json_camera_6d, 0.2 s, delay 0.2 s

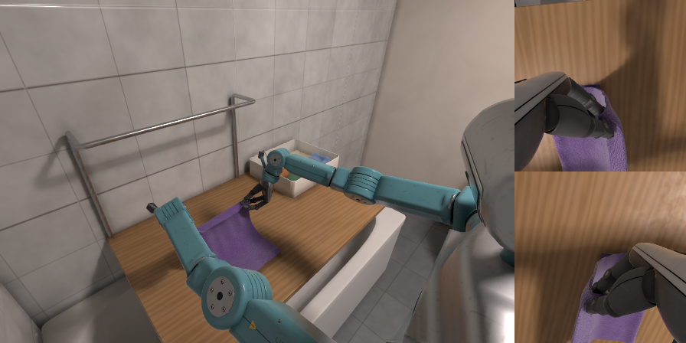R -44 120 956, -85 51 10, 48 70 53, 0, tips 13 37 126, 21 49 125, 4 50 126. L -201 202 821, 13 -3 99, 6 -100 -4, 0, tips 14 -42 126, 22 -54 126, 4 -51 127. Base. Camera 762, -1 -86 -51
{"right": {"position": [-0.044, 0.120, 0.956], "rotation": [-0.199, -0.503, 0.841, 0.483, 0.697, 0.530], "gripper": 0.000, "thumb": [0.013, 0.037, 0.126], "index": [0.021, 0.049, 0.125], "middle": [0.004, 0.050, 0.126]}, "left": {"position": [-0.201, 0.202, 0.821], "rotation": [-0.989, -0.067, 0.130, 0.062, -0.997, -0.040], "gripper": 0.000, "thumb": [0.014, -0.042, 0.126], "index": [0.022, -0.054, 0.126], "middle": [0.004, -0.051, 0.127]}, "base": [0.000, 0.000, 0.000]}

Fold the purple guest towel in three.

{"right": {"position": [-0.042, 0.126, 0.958], "rotation": [-0.198, -0.500, 0.843, 0.499, 0.688, 0.526], "gripper": 0.000, "thumb": [0.017, 0.056, 0.119], "index": [0.020, 0.040, 0.121], "middle": [0.005, 0.045, 0.123]}, "left": {"position": [-0.201, 0.209, 0.823], "rotation": [-0.989, -0.064, 0.131, 0.062, -0.998, -0.021], "gripper": 0.000, "thumb": [0.016, -0.059, 0.120], "index": [0.021, -0.044, 0.122], "middle": [0.005, -0.044, 0.124]}, "base": [0.000, 0.000, 0.000]}
